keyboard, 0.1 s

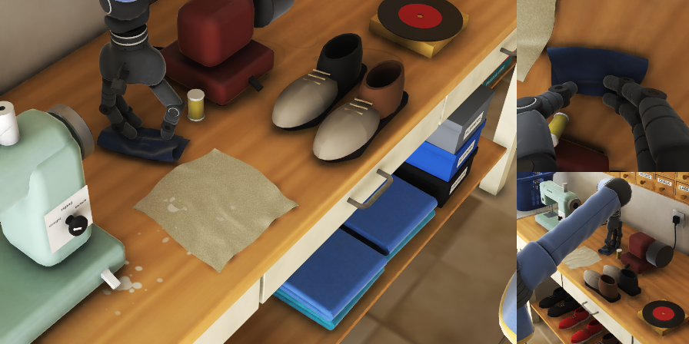R -175 1002 1138, 2 100 -1, -97 2 23, 40, tips 0 -52 177, 15 10 178, -15 11 178. Camera 1028, 2 70 72, 100 -3 0

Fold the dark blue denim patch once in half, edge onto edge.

> f2
